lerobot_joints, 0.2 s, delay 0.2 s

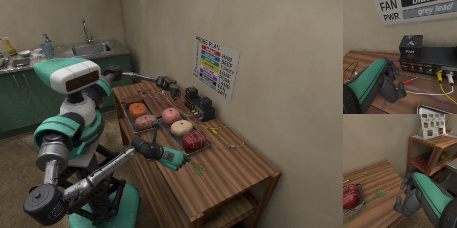R joints 95 75 -77 117 74 -57 81, 539 -214 242, 18 56 -81, 94 -35 -3, 11, tips 17 28 106, 17 66 108, 6 44 74, -10 40 66, -21 39 60. L joints 59 88 -62 98 51 -54 96, 530 539 89, 36 -18 -91, -44 -90 1, 11, tips 17 -28 106, 17 -66 108, 6 -44 74, -10 -40 66, -21 -39 60. Torso joints 265. Base. Camera 535 -826 905, -3 82 -57, 100 4 0
{"right_j1.pos": 94.7, "right_j2.pos": 74.7, "right_j3.pos": -77.0, "right_j4.pos": 116.8, "right_j5.pos": 73.8, "right_j6.pos": -56.6, "right_j7.pos": 80.7, "right_grip.pos": 12, "right_thumb_x.pos": 17.2, "right_thumb_y.pos": 28.3, "right_thumb_z.pos": 106.4, "right_index_x.pos": 17.4, "right_index_y.pos": 65.7, "right_index_z.pos": 107.7, "right_middle_x.pos": 6.4, "right_middle_y.pos": 43.8, "right_middle_z.pos": 74.1, "right_ring_x.pos": -10.2, "right_ring_y.pos": 39.8, "right_ring_z.pos": 66.2, "right_little_x.pos": -21.2, "right_little_y.pos": 38.7, "right_little_z.pos": 59.8, "left_j1.pos": 58.9, "left_j2.pos": 87.8, "left_j3.pos": -62.0, "left_j4.pos": 97.6, "left_j5.pos": 51.2, "left_j6.pos": -54.2, "left_j7.pos": 96.2, "left_grip.pos": 12, "left_thumb_x.pos": 17.0, "left_thumb_y.pos": -28.4, "left_thumb_z.pos": 106.0, "left_index_x.pos": 17.3, "left_index_y.pos": -66.2, "left_index_z.pos": 107.9, "left_middle_x.pos": 6.5, "left_middle_y.pos": -43.5, "left_middle_z.pos": 74.3, "left_ring_x.pos": -9.7, "left_ring_y.pos": -40.2, "left_ring_z.pos": 65.7, "left_little_x.pos": -21.5, "left_little_y.pos": -38.8, "left_little_z.pos": 59.8, "t1.pos": 265.3, "forward.pos": 0.0, "left.pos": 0.0, "turn_left.pos": 0.0}

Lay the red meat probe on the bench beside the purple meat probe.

{"right_j1.pos": 94.7, "right_j2.pos": 74.7, "right_j3.pos": -77.0, "right_j4.pos": 116.8, "right_j5.pos": 73.8, "right_j6.pos": -56.6, "right_j7.pos": 80.7, "right_grip.pos": 12, "right_thumb_x.pos": 16.9, "right_thumb_y.pos": 28.4, "right_thumb_z.pos": 106.7, "right_index_x.pos": 17.9, "right_index_y.pos": 66.1, "right_index_z.pos": 107.9, "right_middle_x.pos": 6.4, "right_middle_y.pos": 43.9, "right_middle_z.pos": 74.3, "right_ring_x.pos": -10.3, "right_ring_y.pos": 39.7, "right_ring_z.pos": 66.1, "right_little_x.pos": -21.3, "right_little_y.pos": 39.2, "right_little_z.pos": 59.5, "left_j1.pos": 54.1, "left_j2.pos": 85.3, "left_j3.pos": -64.9, "left_j4.pos": 95.5, "left_j5.pos": 44.4, "left_j6.pos": -48.7, "left_j7.pos": 103.5, "left_grip.pos": 12, "left_thumb_x.pos": 16.5, "left_thumb_y.pos": -28.1, "left_thumb_z.pos": 105.9, "left_index_x.pos": 17.2, "left_index_y.pos": -65.6, "left_index_z.pos": 107.8, "left_middle_x.pos": 5.7, "left_middle_y.pos": -43.4, "left_middle_z.pos": 73.9, "left_ring_x.pos": -9.7, "left_ring_y.pos": -40.2, "left_ring_z.pos": 65.5, "left_little_x.pos": -21.1, "left_little_y.pos": -39.3, "left_little_z.pos": 59.4, "t1.pos": 265.3, "forward.pos": -0.1, "left.pos": 0.0, "turn_left.pos": 0.0}
